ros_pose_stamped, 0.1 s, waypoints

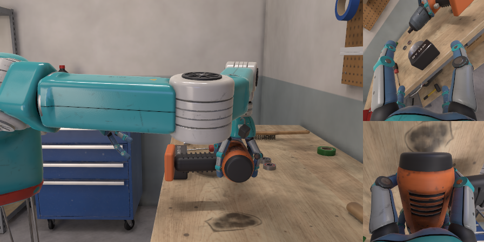R 488 -411 989, -2 1 -100, 1 100 1, 91, tips 0 -50 123, 56 0 124, 0 54 124, -46 0 123. L 433 -85 1018, 55 -73 -41, -78 -62 5, 126, tips 0 73 123, 73 0 123, 0 -73 123, -73 0 123. Camera -113 -848 1247, 68 71 -20, 72 -69 0
right_pose: {position: {x: 0.4877, y: -0.4105, z: 0.9886}, orientation: {x: -0.006, y: -1.000, z: -0.007, w: 0.010}}
right_gripper: {position: 0.0908}
right_thumb: {thumb_x: 0.0000, thumb_y: -0.0499, thumb_z: 0.1233}
right_index: {index_x: 0.0563, index_y: 0.0000, index_z: 0.1243}
right_middle: {middle_x: 0.0000, middle_y: 0.0543, middle_z: 0.1239}
right_ring: {ring_x: -0.0462, ring_y: 0.0000, ring_z: 0.1227}
left_pose: {position: {x: 0.4330, y: -0.0851, z: 1.0185}, orientation: {x: 0.761, y: -0.354, z: 0.481, w: 0.254}}
left_gripper: {position: 0.1261}
left_thumb: {thumb_x: 0.0000, thumb_y: 0.0728, thumb_z: 0.1234}
left_index: {index_x: 0.0728, index_y: 0.0000, index_z: 0.1235}
left_middle: {middle_x: 0.0000, middle_y: -0.0730, middle_z: 0.1233}
left_ring: {ring_x: -0.0730, ring_y: 0.0000, ring_z: 0.1231}

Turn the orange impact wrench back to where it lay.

right_pose: {position: {x: 0.4869, y: -0.4101, z: 0.9930}, orientation: {x: 0.073, y: -0.997, z: -0.011, w: 0.006}}
right_gripper: {position: 0.0747}
right_thumb: {thumb_x: 0.0000, thumb_y: -0.0242, thumb_z: 0.1198}
right_index: {index_x: 0.0143, index_y: -0.0020, index_z: 0.1198}
right_middle: {middle_x: -0.0065, middle_y: 0.0133, middle_z: 0.1189}
right_ring: {ring_x: -0.0022, ring_y: -0.0020, ring_z: 0.1077}
left_pose: {position: {x: 0.4322, y: -0.0846, z: 1.0189}, orientation: {x: 0.758, y: -0.357, z: 0.482, w: 0.259}}
left_thumb: {thumb_x: 0.0000, thumb_y: 0.0720, thumb_z: 0.1235}
left_index: {index_x: 0.0720, index_y: 0.0000, index_z: 0.1233}
left_middle: {middle_x: 0.0000, middle_y: -0.0732, middle_z: 0.1235}
left_ring: {ring_x: -0.0719, ring_y: 0.0000, ring_z: 0.1219}
